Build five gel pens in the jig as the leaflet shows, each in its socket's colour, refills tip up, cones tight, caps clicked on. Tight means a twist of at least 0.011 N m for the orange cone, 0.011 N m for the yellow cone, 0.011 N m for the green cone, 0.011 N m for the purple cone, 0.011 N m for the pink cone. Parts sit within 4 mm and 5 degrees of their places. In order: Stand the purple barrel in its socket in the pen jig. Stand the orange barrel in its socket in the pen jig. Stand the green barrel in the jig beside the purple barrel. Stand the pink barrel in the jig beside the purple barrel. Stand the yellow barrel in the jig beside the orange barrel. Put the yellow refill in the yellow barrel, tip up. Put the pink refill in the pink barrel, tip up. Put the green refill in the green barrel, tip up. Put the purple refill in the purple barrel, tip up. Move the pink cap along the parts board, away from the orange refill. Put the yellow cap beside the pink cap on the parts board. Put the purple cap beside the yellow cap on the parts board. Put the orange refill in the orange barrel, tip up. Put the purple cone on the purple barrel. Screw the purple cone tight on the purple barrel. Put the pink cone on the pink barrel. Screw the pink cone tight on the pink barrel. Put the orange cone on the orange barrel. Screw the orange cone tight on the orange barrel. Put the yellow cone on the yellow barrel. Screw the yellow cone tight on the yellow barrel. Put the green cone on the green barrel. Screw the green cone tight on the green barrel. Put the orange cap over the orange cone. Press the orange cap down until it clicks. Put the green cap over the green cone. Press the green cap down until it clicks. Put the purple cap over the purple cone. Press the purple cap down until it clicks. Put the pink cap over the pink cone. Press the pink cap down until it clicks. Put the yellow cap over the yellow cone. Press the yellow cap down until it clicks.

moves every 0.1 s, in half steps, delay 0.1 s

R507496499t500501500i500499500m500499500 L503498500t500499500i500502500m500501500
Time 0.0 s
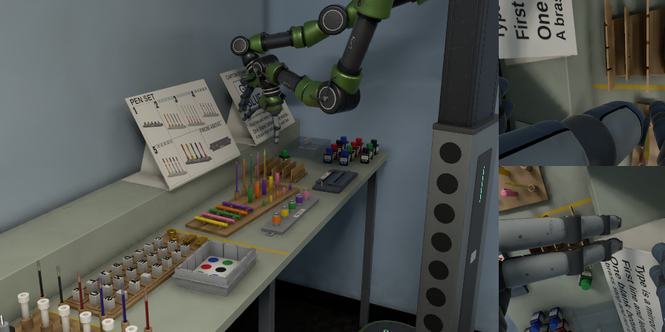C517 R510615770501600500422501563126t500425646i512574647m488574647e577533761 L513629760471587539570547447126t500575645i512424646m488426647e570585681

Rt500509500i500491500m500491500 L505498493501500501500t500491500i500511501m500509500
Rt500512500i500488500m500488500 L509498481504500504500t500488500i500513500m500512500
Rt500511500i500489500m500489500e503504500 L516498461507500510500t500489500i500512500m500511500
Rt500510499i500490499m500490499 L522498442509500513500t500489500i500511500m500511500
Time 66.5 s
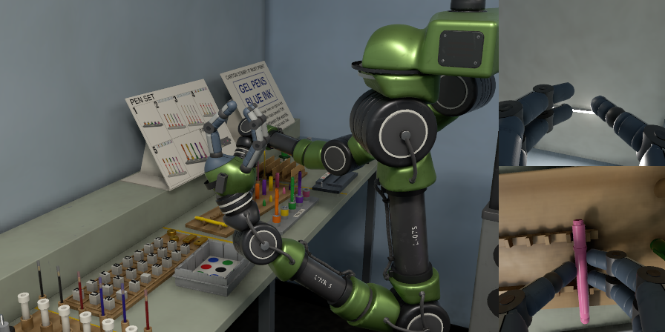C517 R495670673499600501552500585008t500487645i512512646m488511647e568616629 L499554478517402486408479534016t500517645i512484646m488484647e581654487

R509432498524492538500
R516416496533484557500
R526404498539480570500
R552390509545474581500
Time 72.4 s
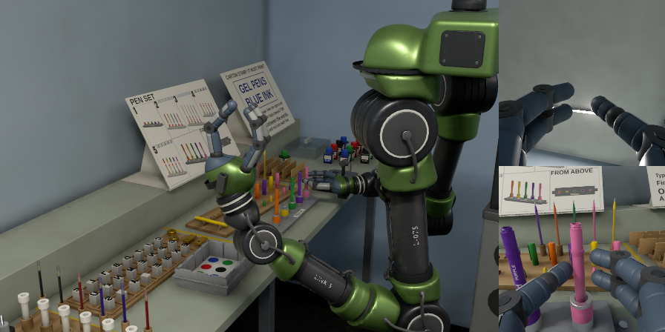C517 R551657697410499544544496589017t500483646i512516647m488516647e621652603 L500554478517402486408479534016t500517645i512484646m488484647e581654487

R541422471492502486500
R526384466484502474500
R481376450478502461500
R435398432472504452500
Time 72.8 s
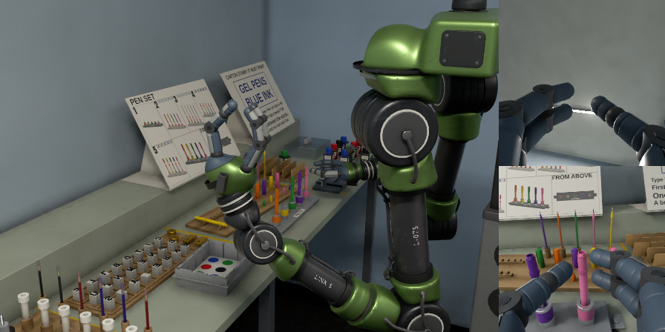C517 R557644693411511545545497589017t500483646i512516647m488516647e622653599 L500554478517403486408479534016t500517645i512484646m488484647e581654487

R392448420467504443500
R369492416463506439500
R358522416462506435500
R356536417460506433500
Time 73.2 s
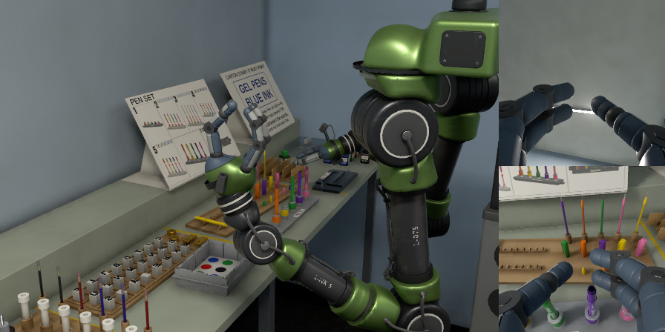C517 R539637680422547542547499588017t500483646i512516647m488516647e617652600 L499554478517402486408479534016t500517645i512484646m488484647e581654487

R355538419459506432500
R355540419458504430500
R353540420459504432500
R352540419460504433500
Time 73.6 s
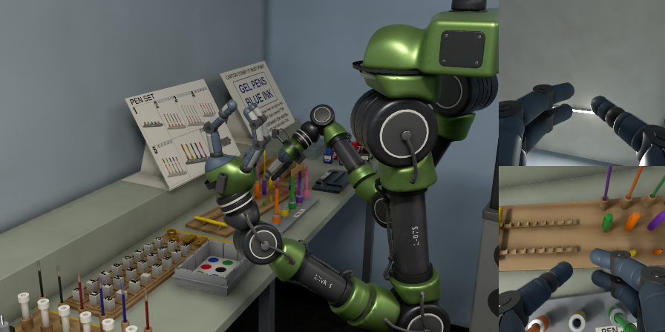C517 R518644668446578531549500587017t500483646i512516647m488516647e601647609 L499554478517402486408479534016t500517645i512484646m488484647e581654487

R354542417464506438500
R355542419467506443500
R360542422472504452500
R371540428476502462500
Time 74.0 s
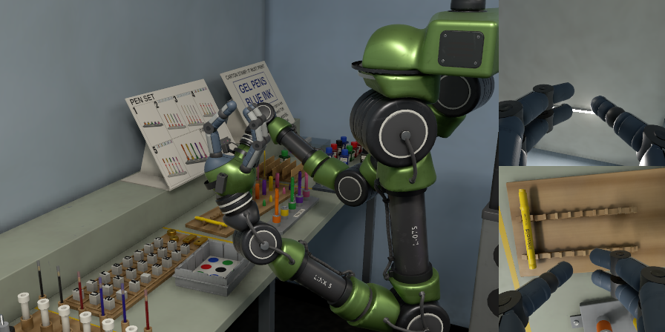C517 R490653653484598510552500585017t500483646i512516647m488516647e576633615 L499554478517402486408479534016t500517645i512484646m488484647e581654487

R407544446484502474500
R445544466491502487500
R478534485
R494518497499500501500
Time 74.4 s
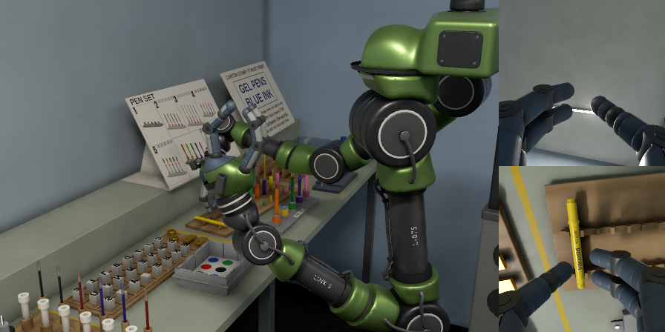C517 R475661644501600501553499585017t500483646i512516647m488516647e559617615 L499554478517402486408479534016t500517645i512484646m488484647e581654487

hold
hold
hold
hold
R501516499
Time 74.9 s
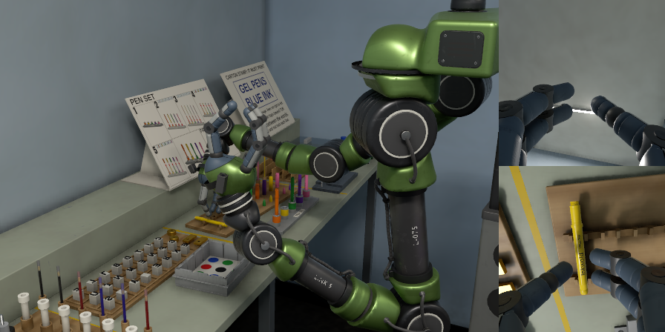C517 R474662644500600500553500585017t500483646i512516647m488516647e558616615 L499554478517402486408479534016t500517645i512484646m488484647e581654487

R503530497
R504542496
R503538497
R501526499
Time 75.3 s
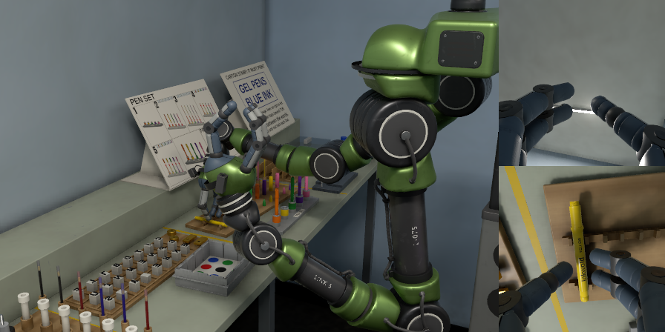C517 R475667643500600500553500585017t500483646i512516647m488516647e559617615 L499554478517402486408479534016t500517645i512484646m488484647e581654487

hold
hold
hold
Rt500505500i500495500m500495500
Rt500506500i500494500
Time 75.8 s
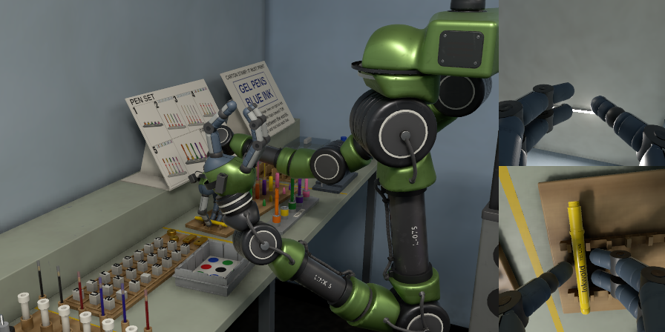C517 R474670643500600500553500585017t500483646i512516647m488516647e559617615 L499554478517402486408479534016t500517645i512484646m488484647e581654487

Rt500506500m500494500
Rt500506500i500494500m500494500
Rt500503499i500498499m500498499
Rt500504497i500497498m500497498
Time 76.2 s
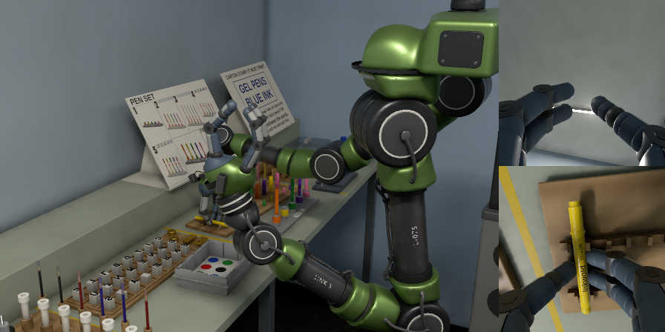C517 R474670643500600500553500585008t500487647i512512648m488512647e559617615 L499554478517402486408479534016t500517645i512484646m488484647e581654487

Rt500504497
Rt500504498
R504496499t500503499
R507480499501500501500
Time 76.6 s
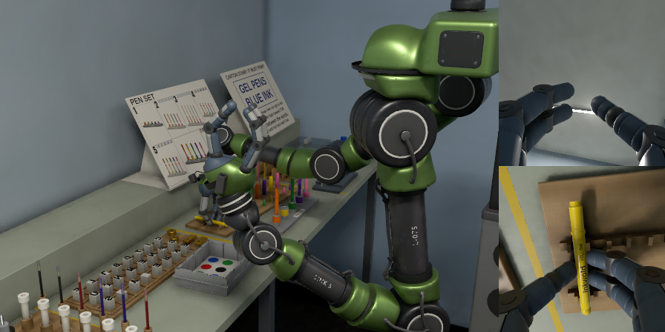C517 R474670643500600500553500585007t500488645i512512647m488512647e559617615 L499554478517402486408479534016t500517645i512484646m488484647e581654487

R515464502503500506500
R538452506508498514500
R563448510513498526500
R589446514522498539500
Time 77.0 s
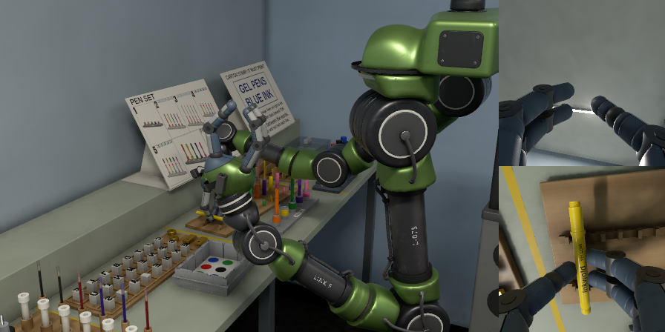C517 R476665644497600502553500585008t500487646i512512647m488512647e562621614 L499554478517402486408479534016t500517645i512484646m488484647e581654487

R603444517529498552500
R613442516536496562500
R622438518542496575500
R634434519547496587500
